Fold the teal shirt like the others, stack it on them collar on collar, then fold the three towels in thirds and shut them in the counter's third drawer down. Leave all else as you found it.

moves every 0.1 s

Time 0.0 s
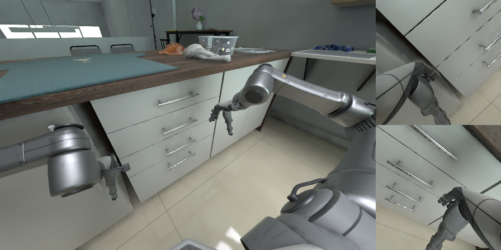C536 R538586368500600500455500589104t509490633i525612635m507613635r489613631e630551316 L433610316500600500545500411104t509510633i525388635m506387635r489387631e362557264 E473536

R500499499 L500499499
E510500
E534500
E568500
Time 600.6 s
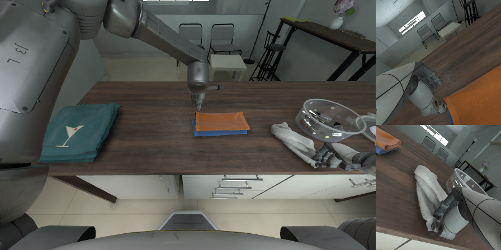C548 R640628313502600507524493597003t515531633i523549634m506550634r489551632e648525219 L514607380503600497502497400042t514478634i525420635m507420635r489420631e449504328 E500549

Rt505540483i494480489
Rt505541482
Rt505542482
Rt505542482
R500500499t505542481i493481489
R500494500t505542481
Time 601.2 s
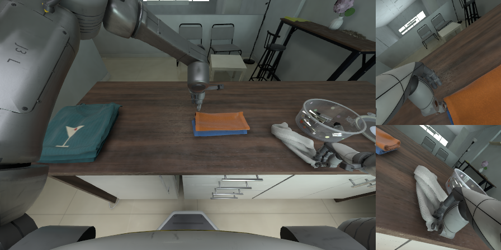C549 R640628312502600507524493597002t516532633i525549634m506551635r489551632e648525219 L514607380503600497502497400042t514478634i525420635m507420635r489420631e449504328 E500549

R499489501t505542481
R497484500t505542481
R496482499t505542481
R497482500t505542481
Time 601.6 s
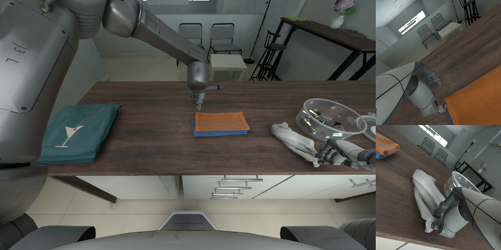C549 R639623313502600508524492597002t516533634i525550634m507551635r489551632e646524215 L514607380503600497502497400042t514478634i525420635m507420635r489420631e448503327 E500549

R495481501t505542481
R491476503500501500500t505542481 L499500499
R489472504t505541481
R488469504500502500500t505541480
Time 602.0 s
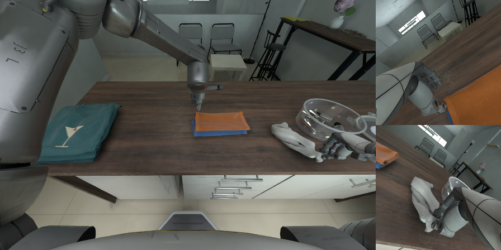C549 R637615314502600508525492596002t516533634i525550634m507551635r489551632e645522211 L514607380503600497502497400042t514478634i525420635m507420635r489420631e448503327 E500549

R487469504t505541480
R488470505500502500500t505541480
R488470505t505541480e500502498
R488470505500501500500t505541480e500502500
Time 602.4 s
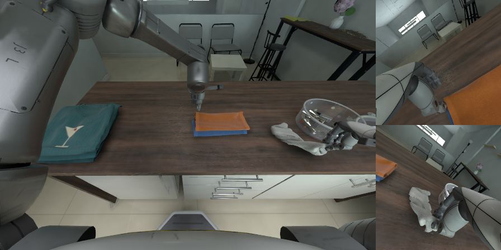C549 R632601316503600507528492596002t516533634i525550634m507551635r489551632e644522209 L514607380503600497502497400042t514478634i525420635m507420635r489420631e449503327 E500549

R490477503500501500500t505541480e501502500
R494488501t505541480e501500503
Rt505541480
Rt505541480
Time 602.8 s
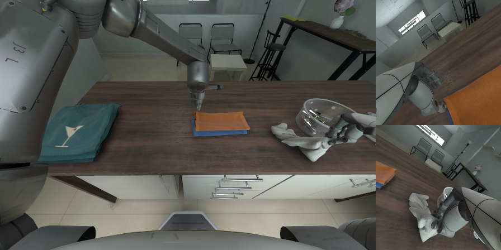C549 R629594318503600507529492595002t516533634i525550634m507551635r489551632e644522209 L514607380503600497502497400042t514478634i525420635m507420635r489420631e449503327 E500549

Rt505541480
Rt505541480
Rt505541480
Rt505541480
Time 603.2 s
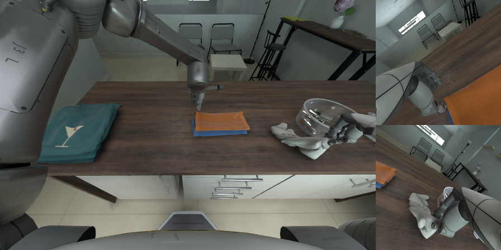C549 R629594318503600507529492595002t516533634i525550634m507551635r489551632e644522209 L514607380503600497502497400042t514478634i525420635m507420635r489420631e449503327 E500549

Rt505541480
Rt505541480
Rt505541480
Rt505541480
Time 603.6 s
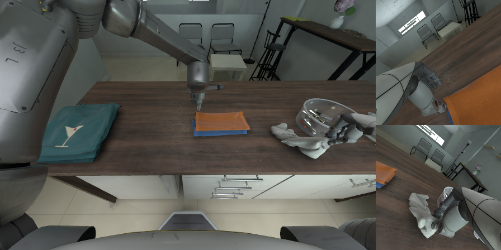C549 R629595318503600507529492595002t516533634i525550634m507551635r489551632e644522209 L514607380503600497502497400042t514478634i525420635m507420635r489420631e449503327 E500549

Rt505541480
Rt505541480
Rt505541480
R498495500501500500500t505541480 L499497499
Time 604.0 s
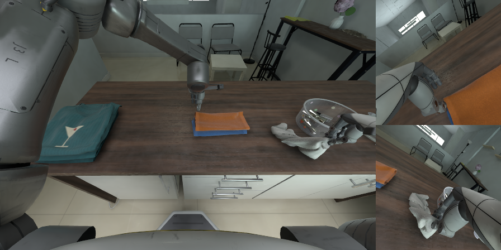C549 R629595318503600507529492595002t516533634i525550634m507551635r489551632e644522209 L514607380503600497502497400042t514478634i525420635m507420635r489420631e449503327 E500549

R495484504t505541480 L497492499
R492475507501500500500t505541480 L496487499501500500500
R490471508502500499500t505541480 L495486499
R490471508t505541480 L495486499501500500500
